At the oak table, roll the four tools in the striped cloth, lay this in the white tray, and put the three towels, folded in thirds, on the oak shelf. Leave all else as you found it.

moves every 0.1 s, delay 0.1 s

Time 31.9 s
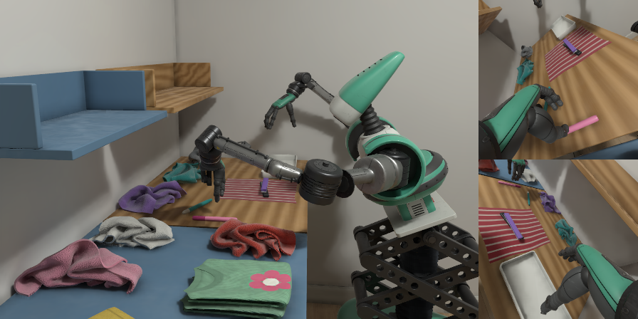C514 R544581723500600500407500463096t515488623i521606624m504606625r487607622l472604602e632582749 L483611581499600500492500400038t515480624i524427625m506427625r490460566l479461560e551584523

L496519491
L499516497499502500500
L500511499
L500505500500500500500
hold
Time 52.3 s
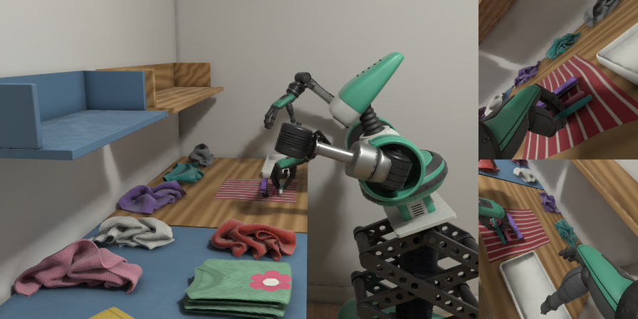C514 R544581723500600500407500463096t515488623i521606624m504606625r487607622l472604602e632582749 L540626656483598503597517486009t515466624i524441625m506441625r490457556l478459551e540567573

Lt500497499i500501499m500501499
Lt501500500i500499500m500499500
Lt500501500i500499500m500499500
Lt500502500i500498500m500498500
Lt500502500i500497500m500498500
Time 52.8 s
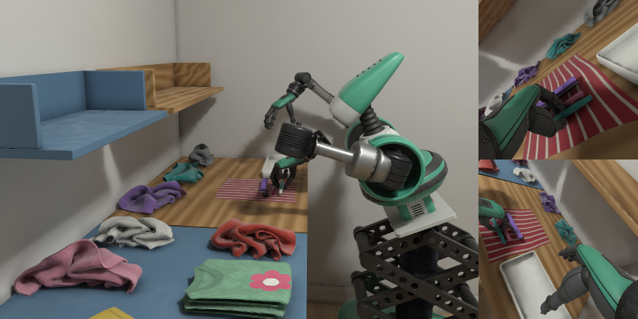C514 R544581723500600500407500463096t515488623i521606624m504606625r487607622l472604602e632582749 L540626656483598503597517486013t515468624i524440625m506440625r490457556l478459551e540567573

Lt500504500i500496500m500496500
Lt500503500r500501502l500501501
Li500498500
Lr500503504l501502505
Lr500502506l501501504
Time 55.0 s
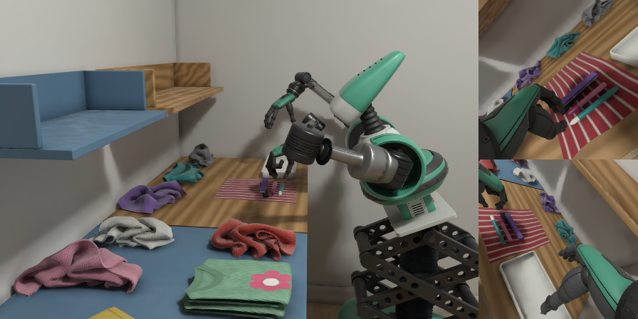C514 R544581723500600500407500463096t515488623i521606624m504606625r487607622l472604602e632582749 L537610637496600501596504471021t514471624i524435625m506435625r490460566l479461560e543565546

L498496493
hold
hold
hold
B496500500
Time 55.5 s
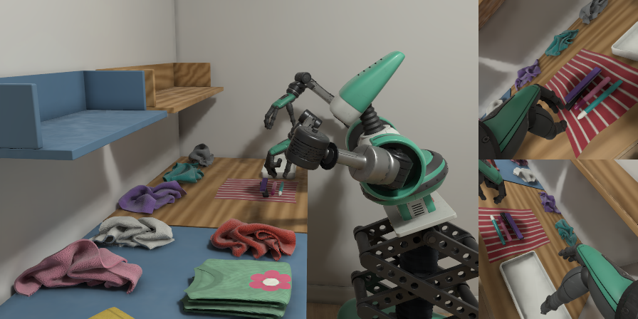C514 R544581723500600500407500463096t515488623i521606624m504606625r487607622l472604602e632582749 L536608633500600500595500468021t514471624i524435625m506435625r490460566l479461560e545566540

B483500500
B468500500
B459500499
B462500499
B475500499
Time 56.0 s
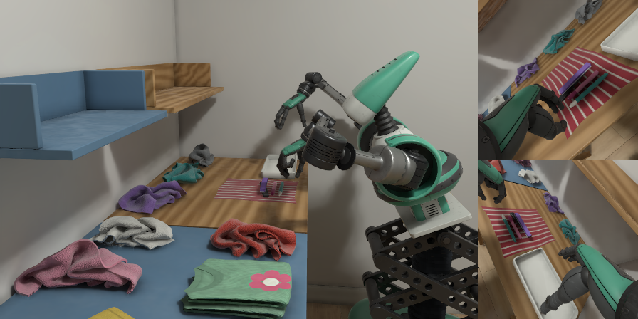C514 R558580721500600500407500464096t515488623i521606624m504606625r487607622l472604602e643582747 L550608632499600500595501468021t514471624i524435625m506435625r490460566l479461560e555566539

hold
hold
hold
hold
hold
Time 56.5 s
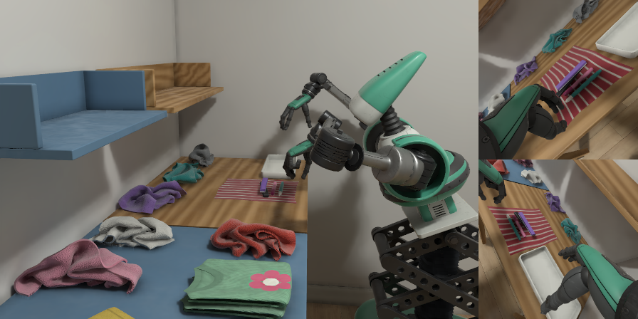C514 R561582721501600500407501464096t515488623i521606624m504606625r487607622l472604602e649582746 L552609631500600500595500468021t514471624i524435625m506435625r490460566l479461560e561566538

hold
hold
hold
hold
hold
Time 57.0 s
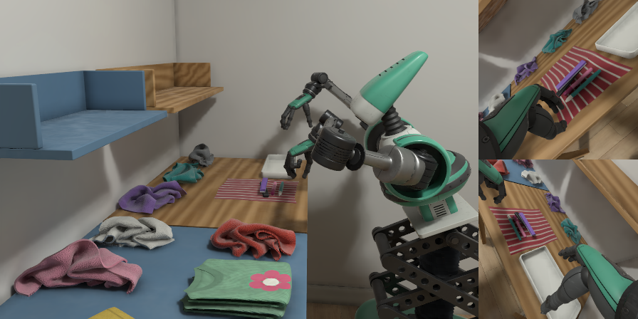C514 R562581721501600500407500464096t515488623i521606624m504606625r487607622l472604602e649582746 L553609631500600500595500468021t514471624i524435625m506435625r490460566l479461560e561566538

hold
Ri501500500r500494501l500499500
Ri502500500m501500500r500467498l502482507
Rm502500500r502438474l505451500
Ri502500500m502500500r502445453l507438474
Rr503470452l505457455
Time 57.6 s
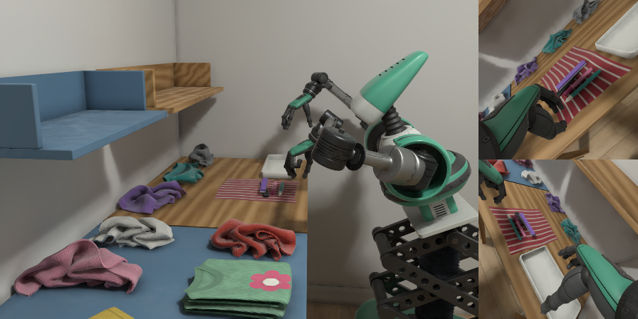C514 R562581721500600500407500464096t515488623i522605624m504606625r487584622l473593607e649582746 L553609631500600500595500468021t514471624i524435625m506435625r490460566l479461560e562566538

Rl503485459
Rl500500480
hold
R500501498t500505501i500492501m500495500r500501496l500500498 L500500500t501505500i500495500m500495500
R500503495500501500500t500510501i500486501m500489500 Lt501506500i500493500m500493500
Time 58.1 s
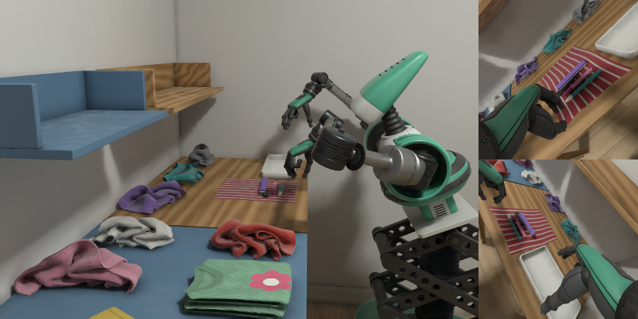C514 R562581721500600500407500464096t515488623i524605624m506606625r490539570l478539561e649582746 L553609631500600500595500468021t514471624i524435625m506435625r490460566l479461560e562566538

R499506489500503500500t500512501i500486500m500488500 L499501499
R497511481500505500500t500513500i500489500m500488500 L497502498t500503500
R495516474500506500500t500512500i500488500m500488500 L496503497500501500500
R495518469500507500500t500513500i500487500m500488500 L496503497
R495519467500507500500t500513500i500488500m500488500 L496504497
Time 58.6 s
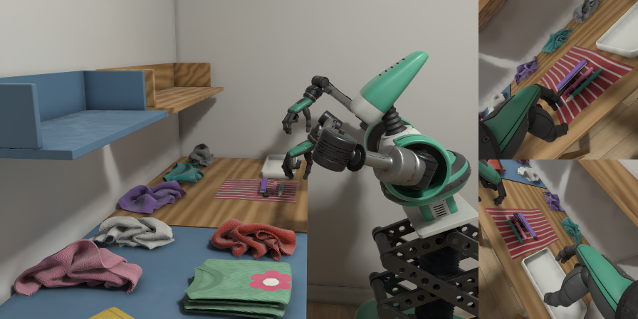C514 R561585715501600500405500468072t515503624i524588625m506591625r490540566l478539560e649583746 L552609631500600500595500468034t515477624i524429625m506429625r490460566l479461560e562567537

R495520466500507500500t500512500i500495500m500488500 L496504498500501500500
R495520466500507501500t500510500i500495500m500490500 L496504498
R495520466500508501500t500502500i500496500m500495500 L496503497
R495519467500508501500t500502500m500497500 L495503497
R494519467500507500500t500506499i499496499m500496499r500500499l501500499 L495504497500501500500
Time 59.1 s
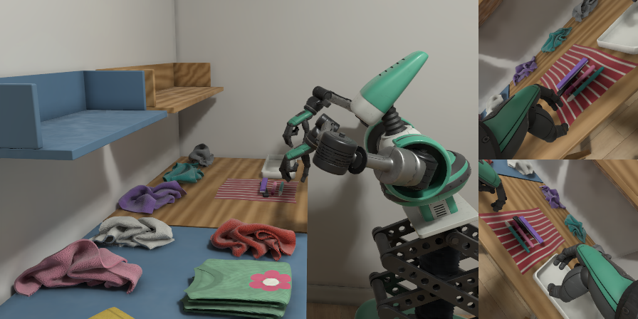C514 R558596696500600500402500482037t515521624i524573625m506573625r490540566l478539560e649574745 L550612629500600500594500466034t515478624i524428625m506428626r490460566l479461560e562568535

R494520469500507500500t500501500i500499500m500499500r501500500l501500500 L496505497
R495521473499506501500t500505499i500498499m500497499 L496506498
R495523480499504501500t500499500i500502500m500501500 L496507499
R495525489 L495509500
R495525495500501500500i500502501r499500500 L495510500
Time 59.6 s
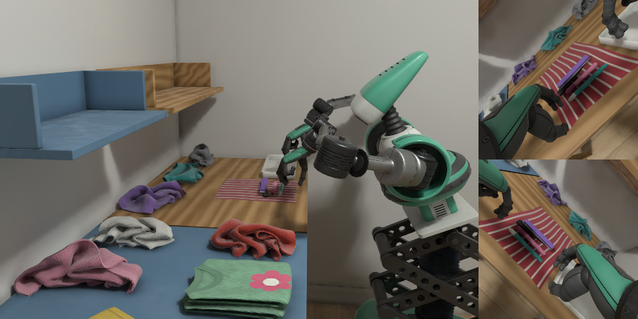C514 R555608681500600500400500493030t515525624i524570625m506570625r491540566l479539560e644556740 L547614628500600500594500465034t515478624i524428625m506428626r490460566l479461560e562570534

R495524499 L496511500
R496520500 L497509500
R497513500 L498506500
R499506500 L499502500
R500502500 L500501500
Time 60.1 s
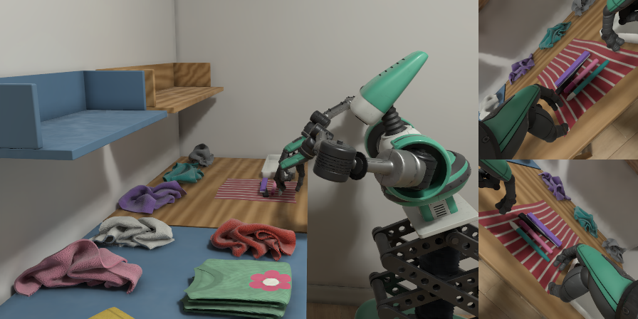C514 R553619679500600500400500494033t515523624i524572626m506571625r490540566l479539560e639555739 L545619628500600500594500465034t515478624i524428625m506428626r490460566l479461560e562573534

hold
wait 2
R500500500 L500500500
R500502500 L500502500
R499505500 L500505500
R499508499 L499508499
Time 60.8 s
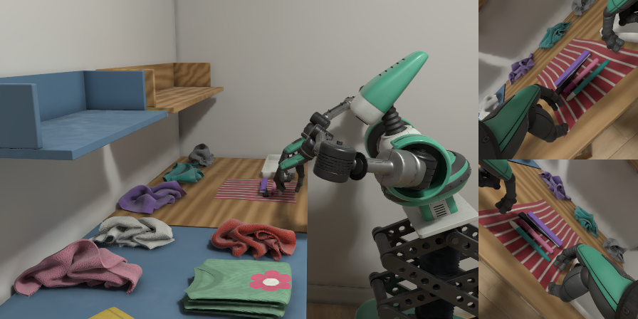C514 R553620679500600500400500494033t515523624i524572626m506571625r490540566l479539560e638555739 L545620628500600500594500465034t515478624i524428625m506428626r490460566l479461560e561574534

R499510499 L499510499500501500500
R499511499 L499511499e500503498
R499510500 L499511499e500502499
R499509500 L499509499
R499506500 L500506500
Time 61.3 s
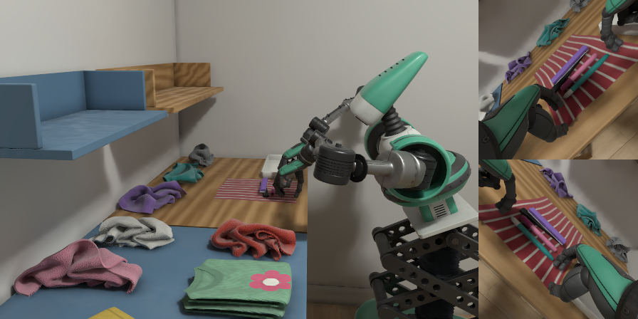C514 R552625679501600500400501494033t515523624i524572626m506571625r490540566l479539560e636555738 L544625628500600500593500464034t515478624i524428625m506428626r490460566l479461560e561575533

R500503500500501501500 L500503500
R500501500 L500501500
R500500500500500500500
R500500500
hold
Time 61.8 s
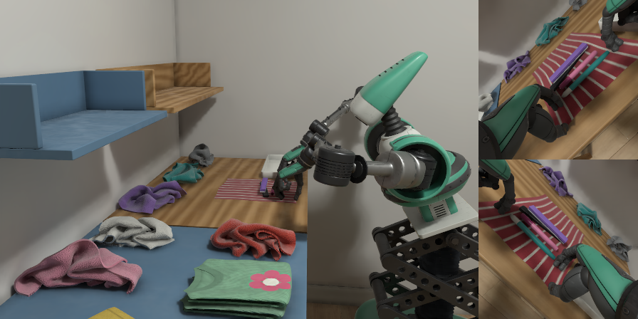C514 R552627679500600500400500494033t515523624i524572626m506571625r490540566l479539560e635555738 L544627628500600500593500464034t515478624i524428625m506429625r490460566l479461560e561576533

hold
R500500500 L500501500
R500501500
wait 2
Lm501500500
hold
Rt500502501i500497500m500498501 Lt500496500i500502500m500502500
Rt500504501i500494500m500496501 Lt500495500i500504500m500505500
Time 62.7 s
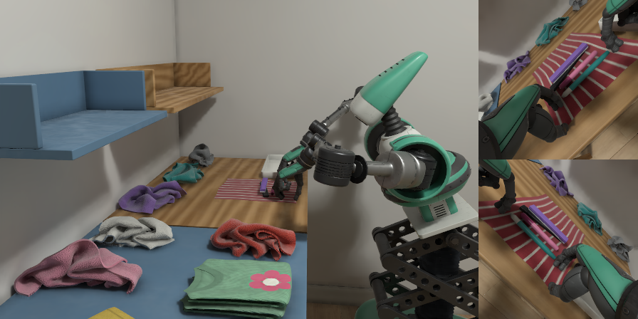C514 R552628679500600500400500494033t515523624i524572626m506571625r490540566l479539560e635555738 L544627628500600500593500464034t515478624i524429625m507429625r490460566l479461560e561576533

Rt500504500m500495500 Lt500495500i500505500
Rt500506500i500494500m500494500 Lt500495500i500505500m500505500
Rt500506500i500494500m500494500 Lt500495500i500505500m500505500
Ri500494500m500495500 Lt500495500i500505500m500505500
Rt500505500i500494500m500494500 Lt500495500i500505500m500505500
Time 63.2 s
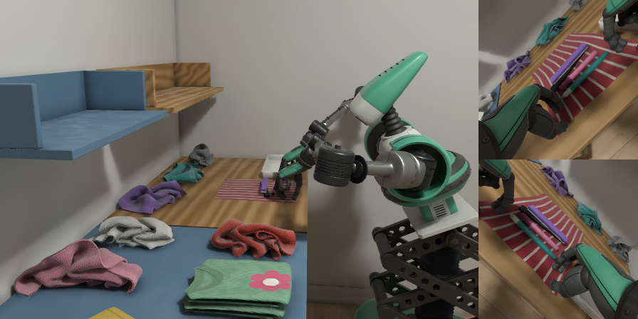C514 R552628679500600500400500494017t515530625i524562626m506563626r490540566l479539560e635555738 L544627628500600500593500464021t515472625i524435626m507437625r490460566l479461560e561576533

Rt500505500i500494500m500494500 Lt500494500i500506500m500505500
Rt500505500i500494500m500494500 L501502499t500494500i500506500m500505500
Rt500505500i500494500m500494500 Lt500494500i500506500m500505500
Rt500506500i500494500m500494500 Lt500493499i499507499m500505500
Rt500506499 Lt500493499i499507499m500505500
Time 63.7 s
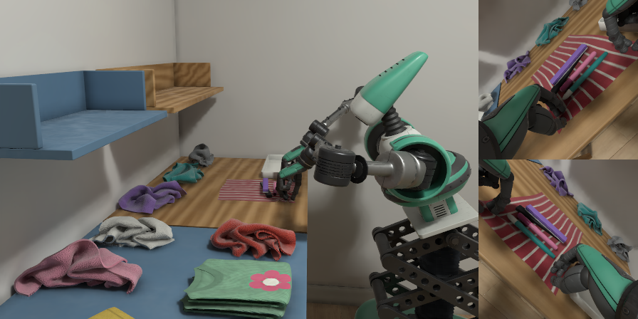C514 R552628679500600500400500494001t515538625i524554626m506554626r490540566l479539560e635555738 L544627628500600500593500464007t515466625i524442626m507444625r490460566l479461560e561576533

Rt500503499i500496499m500498499 L499502500t500492499i500506500m500505500
R500500500t500506498i499496498m500496498r500500498l500500499 Li500505500m500506500
Rt501511496i498494497m500494497r500500497l500500497 Lt499494500i500506499m500506500
Rt500508498i499497499m500496499l501500497 Lt499494500m499502500
Rt500504499i499498499m500499499r500500497 Lt499493499m499501499
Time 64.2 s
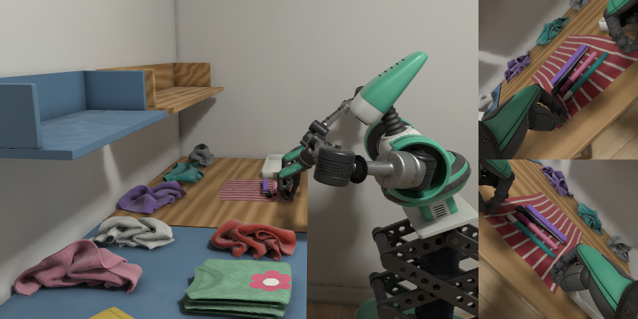C514 R552628679500600500400500494000t515542624i524550625m506550625r490540565l479539559e635555738 L544627628500600500593500464000t516460625i524450626m507450626r490460566l479461560e561576533

Ri499498499r500500497l501500498 Lt500494498i499503499m499505498
Rt500503499m500499499r500501498l500501498 Lt501487496i498506498m499508497r500500499l500500498
Rm500498499 Lt501484495i497507497m499510496r500500497
Rr500501499 Ll501500497
Lr500500497
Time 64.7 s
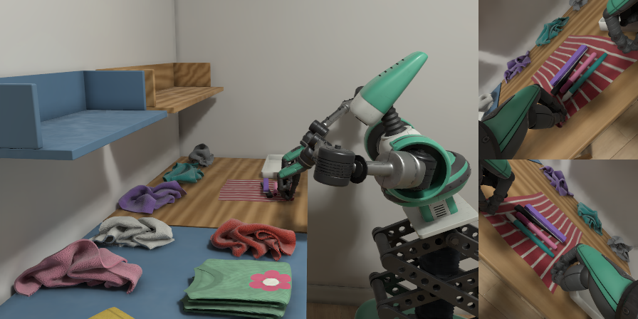C514 R552628679500600500400500494000t515542624i523551625m506550625r490541561l479540555e635555738 L544627628500600500593500464000t515457625i525451625m506452626r490460564l479461558e561576533

Lt501486495r500500497l501499498
Ll500500498
Lr500500497l500500498
Ll500500498
Lr500499497l500499498
Ll500499498
Ll500499498
Lr499499498
Ll500499499
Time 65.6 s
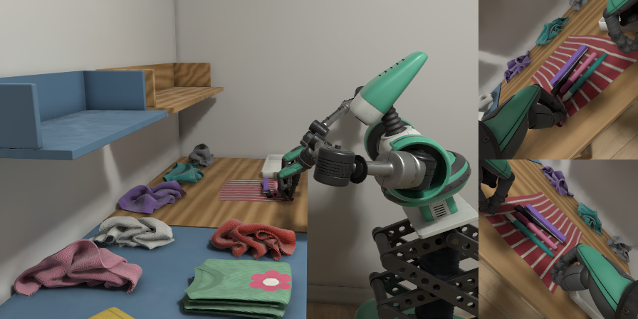C514 R552628679500600500400500494000t515542624i523551625m507550625r490541561l479540555e635555738 L544627628500600500593500464000t515456625i524451625m506452626r490459557l478459552e561576533

Lr499499499
Rt500497500i501504501m500504501r500500501l500500501 Lr500498499
Rt500486500i501515501m501516501r500500502l500499502
Rt500479500i501519501m500519501r500500504l500499504
Rt500481500i500517500m500519500l500499504
Ri499511499l500500502
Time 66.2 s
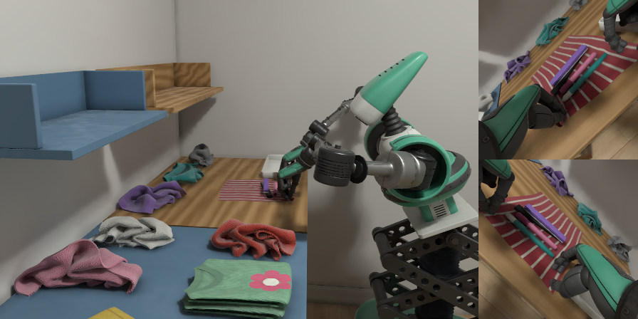C514 R552628679500600500400500494025t515526624i524566626m507566626r490541564l478539558e635555738 L544627628500600500593500464000t515456625i524451625m506452626r490457556l478458551e561576533

Ri499506499r500500502
hold
hold
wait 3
R499501498
R499502497
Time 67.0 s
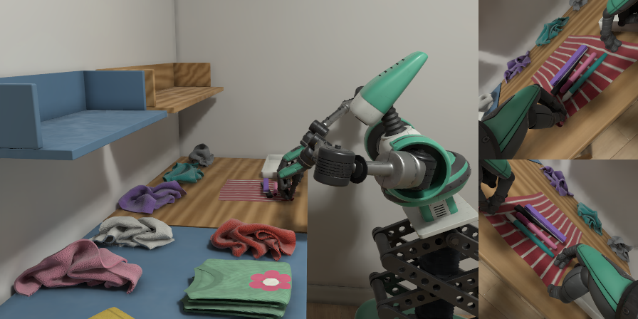C514 R552628679500600500400500494041t515519624i523574625m507574626r490541566l478539559e635555738 L544627628500600500593500464000t515456625i524451625m506452626r490457556l478458551e561576533

R499502498
R500501499
R500501500
Rm499500500
hold
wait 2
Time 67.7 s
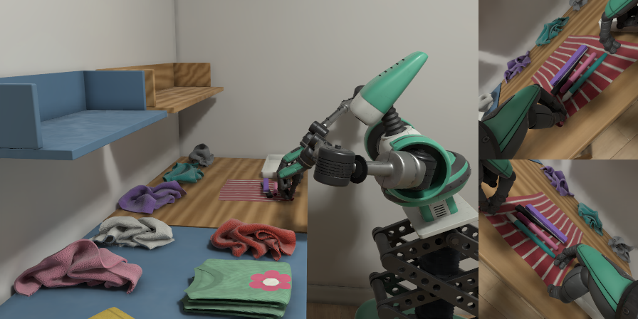C514 R551628678500600500400500494040t515519624i523574625m506574625r490541566l478539559e634555738 L544627628500600500593500464000t515456625i524451625m506452626r490457556l478458551e561576533

R500501500m500501500
R500502500
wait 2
Rt500505500i500495500m500496500
hold
Rm500496500
Rt500505500i500495500m500496500
Ri500495500m500496500
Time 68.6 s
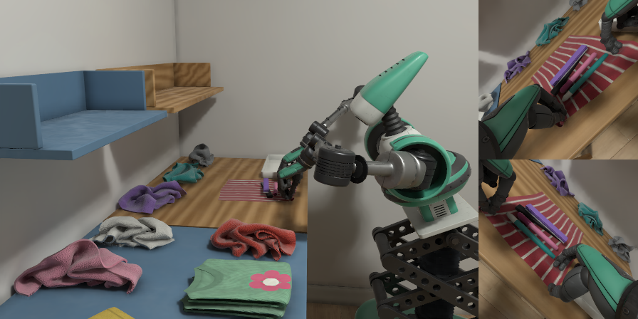C514 R551629678500600500400500494034t515521624i523570625m506570625r490541566l478539559e634554738 L544627628500600500593500464000t515456625i524451625m506452626r490457556l478458551e561576533

Rt500505500i500495500m500496500
Rt500506500i500495500m500495500
Ri500495500m500496500
Rt500507500i500494500m500495500
Rt501507499i500494499m500495500
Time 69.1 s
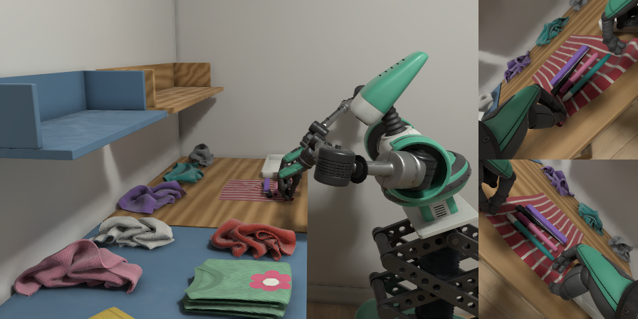C514 R551628678500600500400500494024t514525625i524563626m506563625r490541566l478539559e634554738 L544627628500600500593500464000t515456625i524451625m506452626r490457556l478458551e561576533

Rt501508499i500494499m500495500
Rt501507499i500494500m500495500
Rm500495500
Rt500506500i500496500m500495500
Rt500505500i500494500m500495500
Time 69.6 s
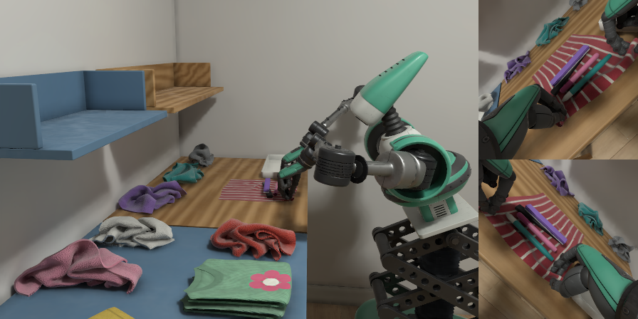C514 R551628678500600500400500494008t515532624i524555626m506556625r490541566l478539559e634554738 L544627628500600500593500464000t515456625i524451625m506452626r490457556l478458551e561576533

Rt500505500m500495500
Rt500506500i500494499m500495500
Rt500505500m500495500
Rt500506500
Rt500504499i499497499m500498499
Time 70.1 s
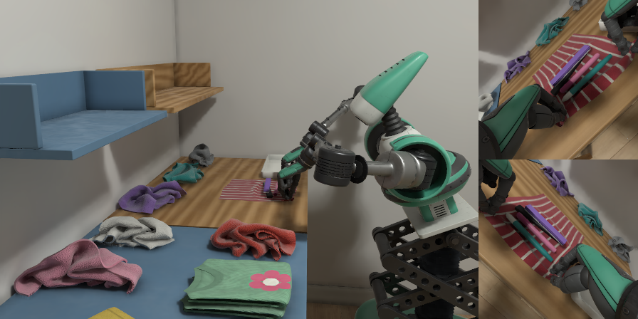C514 R551628678500600500400500494000t515536625i525549625m506550626r490541566l478539559e634554738 L544627628500600500593500464000t515456625i524451625m506452626r490457556l478458551e561576533

Rt500510497i498495498m500496498r500500499
Rt501514495i497493497m500493496r500500497l501500497
Rt501515495i497493497
Rt501515495r500500497
Rm498493497r500500497l501501498
Rl501501498
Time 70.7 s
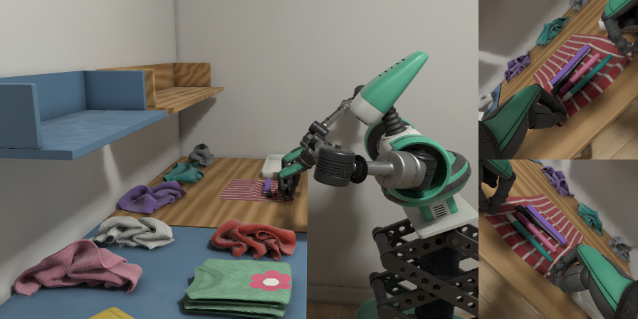C514 R551628678500600500400500494000t515537625i524549625m508549626r490541563l479539556e634554738 L544627628500600500593500464000t515456625i524451625m506452626r490457556l478458551e561576533

Rr500500497l500501498
Rr500500497l500500498
Rt501517494i497491497m499492496l500500498 Lt501485495i497509497m500508496
R500501501t502524491i496488495m499489494r500501498l500501498 L500501500t502478491i496512495m499511494r500500501
R499500501t503525490r500501498 L500499500t502476490m498511493
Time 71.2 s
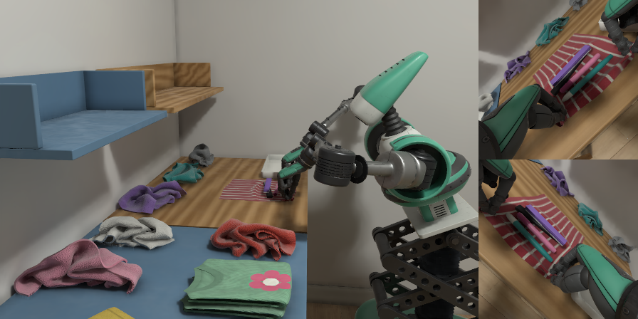C514 R551628678500600500400500494000t515537625i524548625m506548626r490541559l479540553e634554738 L544627628500600500593500464000t516456625i524451625m507453626r490457556l478458551e561576533

R499496501l500501499 L499495500i496512495
R499492500r499501498l500501499 L499491500r500500499
R499488500t503525490 L499489500t501475490m497510494
R499487500r499501499 L499488500
R499488500r500501499 L498489500
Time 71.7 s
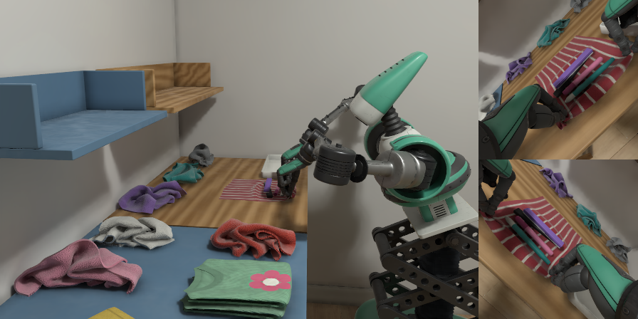C514 R551625678500600500400500494000t515538625i525547625m505548626r490542556l478542551e635554738 L543624628500600500593500464000t516456625i525452625m507454625r490457556l478458551e561575533

R499490500 L498490501
R499493500 L499492501
R499495500 L500495500
hold
hold
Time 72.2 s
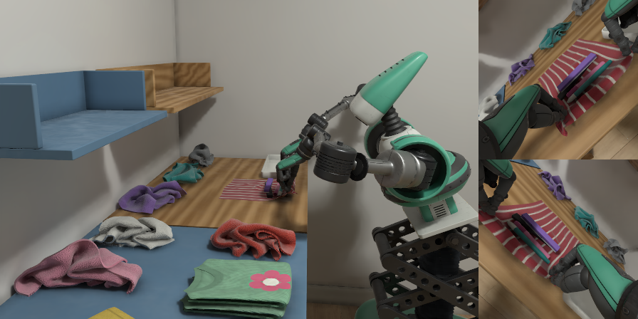C514 R550621678500600500400500494000t515538625i525547625m505548626r490543556l478542551e636553737 L543620628500600500593500464000t516455625i525452625m506454625r490457556l478458551e562574533

hold
hold
R499499500500500499500 L499499500500500499500
R498497501500500498500 L497497500499500498500
R496494502500500496500 L494495500498500496500
R493492503500500494500 L492492500498500494500
